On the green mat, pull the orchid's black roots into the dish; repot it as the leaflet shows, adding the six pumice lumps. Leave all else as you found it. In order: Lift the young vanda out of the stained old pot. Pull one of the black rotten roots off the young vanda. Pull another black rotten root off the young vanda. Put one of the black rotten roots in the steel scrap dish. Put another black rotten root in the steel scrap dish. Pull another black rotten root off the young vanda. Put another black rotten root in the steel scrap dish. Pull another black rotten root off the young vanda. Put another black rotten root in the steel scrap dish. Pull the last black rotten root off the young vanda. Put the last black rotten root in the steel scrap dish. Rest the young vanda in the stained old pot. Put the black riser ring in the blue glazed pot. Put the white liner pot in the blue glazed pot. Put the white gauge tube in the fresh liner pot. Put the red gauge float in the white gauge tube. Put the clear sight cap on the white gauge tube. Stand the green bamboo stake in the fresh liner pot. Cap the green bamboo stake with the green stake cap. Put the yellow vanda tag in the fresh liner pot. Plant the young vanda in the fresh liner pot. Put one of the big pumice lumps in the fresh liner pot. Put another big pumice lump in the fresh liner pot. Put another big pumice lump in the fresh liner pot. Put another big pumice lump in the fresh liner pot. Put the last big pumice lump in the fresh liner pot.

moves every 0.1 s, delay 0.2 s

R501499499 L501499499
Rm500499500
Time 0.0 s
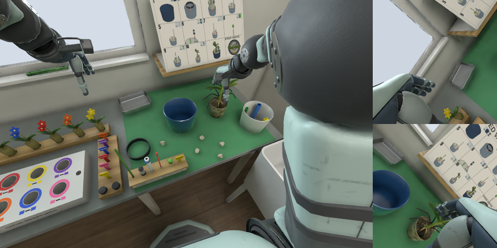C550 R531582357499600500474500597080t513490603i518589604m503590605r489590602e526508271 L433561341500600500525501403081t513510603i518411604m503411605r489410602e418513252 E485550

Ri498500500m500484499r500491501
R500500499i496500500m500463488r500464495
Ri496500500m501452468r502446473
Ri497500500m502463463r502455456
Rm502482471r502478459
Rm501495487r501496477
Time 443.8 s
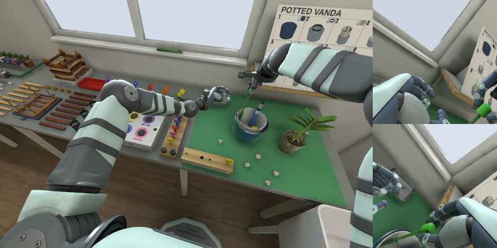C551 R567598372500600500525500597013t513526605i520552606m505553605r492534555e567528279 L550608379600504498498496400013t514479591i514442592m505463562r492466555e459563322 E515551

Rm500495500
Rt500500499m500495500
Rm500495500
Rt500499500m500495500
Rt501504499i500496499m500499499
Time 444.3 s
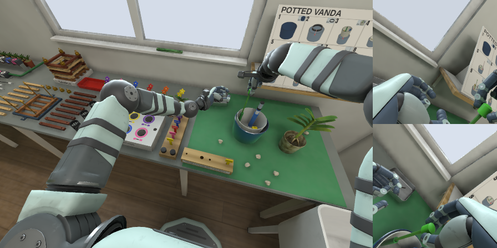C551 R567598372500600500525500597010t512526604i520551606m505547606r492534555e567528279 L550608379600504498498496400013t514479591i514442592m505463562r492466555e459563322 E515551

Rt501509498i500494498m500498498r500500498
Rt501512497i499494498
Rt501508498i499496499r500500497
R500496499m500497499
R500492499r500500498
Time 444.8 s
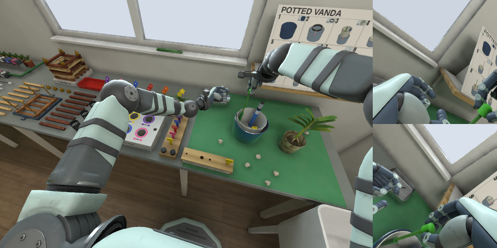C551 R567598372500600500525500597008t512527604i520550605m505546605r492534553e567528279 L550608379600504498498496400013t514479591i514442592m505463562r492466555e459563322 E515551

R500490498i499495498r500500498
R500490498
Rr500500498
hold
Rr500501498
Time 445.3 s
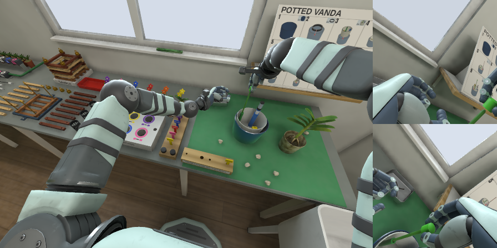C551 R567594372500600500525500597008t513527604i520550605m505546605r492534551e567527278 L550608379600504498498496400013t514479591i514442592m505463562r492466555e459563322 E515551

hold
R500499498
R499499497504500497500
R498500497507500494500t500507498r500501499
R498502497506500494500
R499504498503500496500
R500506499
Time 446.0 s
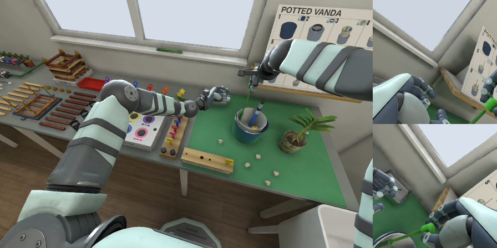C551 R567594372506600506525493597008t512527604i520549605m505546605r491535548e566525277 L550608379600504498498496400013t514479591i514442592m505463562r492466555e459563322 E515551

R500507499
R500504499
R500501498
R500500498501500500500
hold
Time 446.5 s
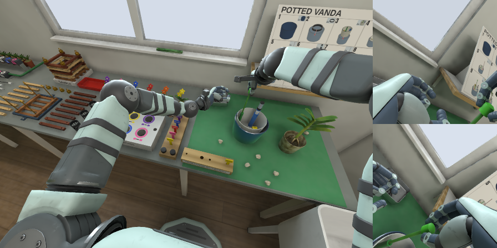C551 R567597372508599507525491596008t512527604i520549605m505546605r491536548e565525277 L550608379600504498498496400013t514479591i514442592m505463562r492466555e459563322 E515551

hold
R500501498t501510498i499495499m500496498
R500502498t502517494i499491497m499493496
R500503498t503523490i498488495m499490494
R500503498t503523490i498487495
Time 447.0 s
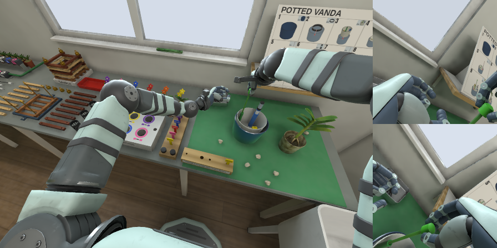C551 R567598372508599508525490596008t512527604i520550605m505546605r491536548e566526277 L550608379600504498498496400013t514479591i514442592m505463562r492466555e459563322 E515551

R500504498i497487495m500489495
R500505498t503523490i497486494m500488494r500501499
Rt503526488i496484493m499486493
Rt503529486i496482492m497484491
Rt504531484i496481492m496484490
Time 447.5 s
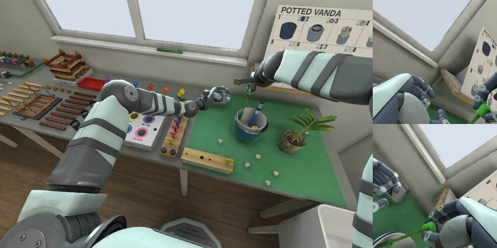C551 R567598372508599509525489596006t513529604i521550605m508546605r491536547e566526278 L550608379600504498498496400013t514479591i514442592m505463562r492466555e459563322 E515551

Rm497484490
hold
Ri496477489m500495497
Rt505526486i497475488m500497499
hold
